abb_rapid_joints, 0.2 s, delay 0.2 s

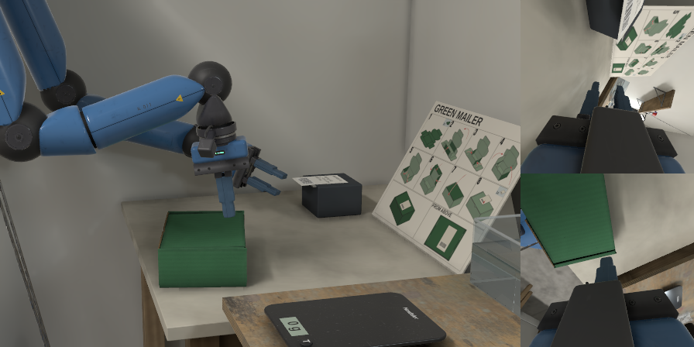R joints -7 10 99 -1 -101 -79, 521 -167 992, 14 0 -99, 99 -8 14, 0. L joints 13 13 60 79 -44 5, 656 195 945, 79 -51 -34, 36 -6 93, 30. Torso joints 830. Base. Camera 419 -1516 1379, 11 97 -23, 99 -12 0
T_ROB_R: MoveAbsJ [-6.9,10.1,99.3,-1.2,-101.4,-78.7], vmax, fine, tool0;
T_ROB_R: g_MoveTo 0.0;
T_ROB_L: MoveAbsJ [13.2,13.0,60.1,78.7,-43.9,4.5], vmax, fine, tool0;
T_ROB_L: g_MoveTo 30.0;
Set_torso [830.2];
Set_base [0.0,0.0,0.0];

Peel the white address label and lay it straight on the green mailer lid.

T_ROB_R: MoveAbsJ [-6.9,10.3,98.9,-1.4,-101.3,-78.9], vmax, fine, tool0;
T_ROB_L: MoveAbsJ [16.0,14.0,52.5,103.6,-27.0,-17.5], vmax, fine, tool0;
Set_base [0.0,0.2,0.0];
